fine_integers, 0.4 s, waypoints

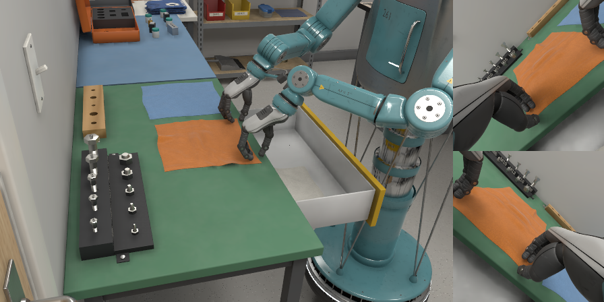R 528 -93 839, -1 0 -100, 100 1 -1, 15, tips 15 31 125, 21 60 124, 4 63 125. L 531 104 839, -1 0 -100, -100 0 1, 15, tips 15 -31 124, 21 -59 125, 4 -63 125. Base. Camera 861 987 1430, -23 -81 -53, -97 25 4
52759,-9329,83886,-22086,-22237,107,1526,1501,3094,12451,2089,5959,12420,413,6281,12492,53074,10384,83920,22191,-22082,-158,1502,1499,-3089,12416,2101,-5904,12470,412,-6278,12517,0,0,0

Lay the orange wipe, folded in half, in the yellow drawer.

53569,-9348,85396,-22088,-22232,121,1766,1503,2971,12457,2091,6334,12518,365,6372,12491,53922,10298,85462,22243,-22135,-85,1772,1504,-2988,12418,2102,-6383,12527,412,-6391,12514,6,18,0
